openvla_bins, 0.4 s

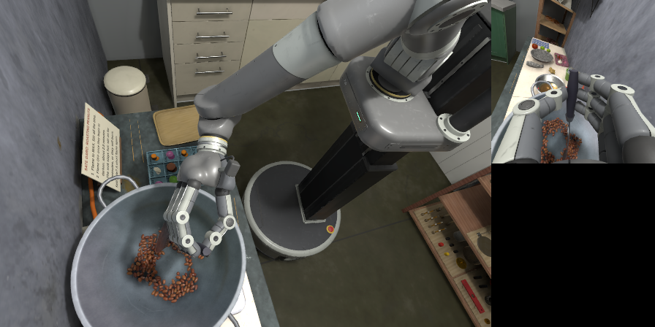R -91 151 508, -12 97 -22, -84 -21 -50, 10, tips 0 -19 176, 30 15 177, 0 14 177, -30 13 177. Base. Camera 950, 18 -48 -86

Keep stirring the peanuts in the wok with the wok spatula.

152 131 116 106 147 118 0 128 128 128 128 128 128 128 128 128 128 128 128 128 128 128
